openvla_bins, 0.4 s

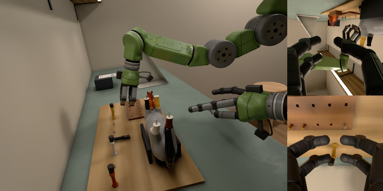R -72 33 697, -18 91 37, 17 40 -90, 15, tips 19 -16 131, 18 16 131, -18 16 131, -18 -15 131. L 200 19 498, -57 -3 82, -78 34 -53, 21, tips 18 4 145, 18 -33 147, -18 -33 146, -18 99 132. Base. Camera 359, -12 -92 -38

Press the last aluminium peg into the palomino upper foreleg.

129 137 130 137 212 172 31 128 128 128 128 128 128 128 128 128 128 128 128 97 125 161 125 128 129 44 128 128 128 128 128 128 128 128 128 128 128 128 128 128 128
